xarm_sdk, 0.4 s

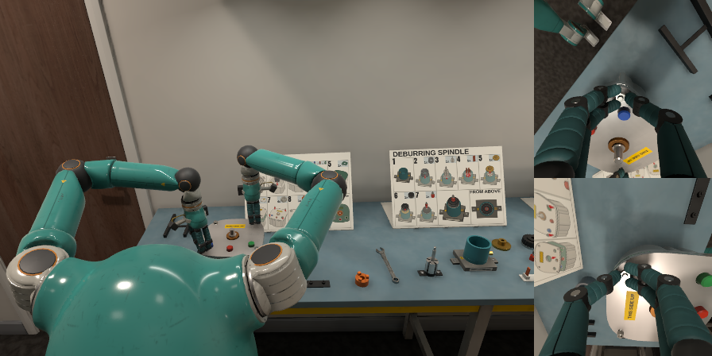R 540 -147 149, 1 -1 -100, -99 -10 0, 4, tips 0 -11 146, 12 10 147, -12 10 147. L 394 11 149, 0 -1 -100, 76 65 -1, 4, tips 0 11 145, 12 -11 147, -12 -10 147. Base. Camera -464 -270 828, 89 6 -46, 4 -100 -6
right.set_servo_cartesian([540.3, -147.1, 148.9, -179.8, -0.5, -84.1])
right.set_gripper_position(25)
right.move_thumb(0.0, -11.0, 145.6)
right.move_index(11.5, 9.6, 146.9)
right.move_middle(-11.5, 10.0, 146.7)
left.set_servo_cartesian([394.2, 10.8, 148.8, -179.6, 0.5, 130.6])
left.set_gripper_position(27)
left.move_thumb(0.0, 10.8, 145.4)
left.move_index(11.5, -10.7, 146.8)
left.move_middle(-11.5, -9.9, 146.6)
base.move(0.0, 0.0, 0.0)

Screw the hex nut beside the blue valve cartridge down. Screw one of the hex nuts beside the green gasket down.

right.set_servo_cartesian([539.6, -150.4, 145.9, -179.2, -0.1, -134.8])
right.set_gripper_position(17)
right.move_thumb(0.0, -10.4, 145.5)
right.move_index(11.5, 9.6, 145.9)
right.move_middle(-11.5, 9.1, 146.7)
left.set_servo_cartesian([395.2, 8.7, 144.9, -179.9, 0.7, 80.0])
left.set_gripper_position(38)
left.move_thumb(0.0, 11.6, 145.9)
left.move_index(11.5, -9.9, 147.0)
left.move_middle(-11.5, -11.8, 147.3)
base.move(-0.1, -0.2, 0.0)
